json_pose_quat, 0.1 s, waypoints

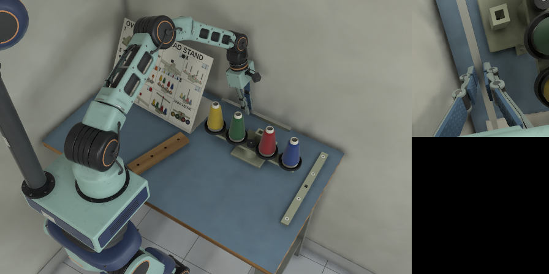R 654 -108 844, -1 -24 -97, -100 -1 1, 13. Base. Camera -438 -670 2083, 54 37 -75, 56 -83 -1
{"arm": {"position": [0.654, -0.108, 0.844], "rotation": [0.089, 0.705, -0.699, 0.084], "gripper": 0.013}, "base": [0.000, 0.000, 0.000]}

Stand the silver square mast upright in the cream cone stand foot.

{"arm": {"position": [0.650, -0.101, 0.932], "rotation": [-0.005, 0.612, -0.791, -0.005], "gripper": 0.000}}
